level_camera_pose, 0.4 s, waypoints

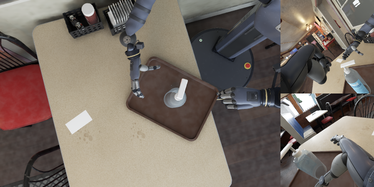R 54 1097 143, 77 48 -43, -49 0 -87, 96, tips 15 -30 112, 21 124 112, 4 124 114, -13 124 109, -29 121 89. L 299 901 73, -57 82 1, 82 57 -2, 0, tips 21 -44 80, 17 -47 124, 6 -44 75, -10 -40 66, -22 -38 60. Camera 1287, 0 100 8, 100 0 0
R514774286577548457451500413096t500500500i500500500m500500500r500500500l500500500 L575725268443582501582557498000t500500500i500500500m500500500r500500500l500500500

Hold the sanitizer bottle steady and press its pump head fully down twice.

done
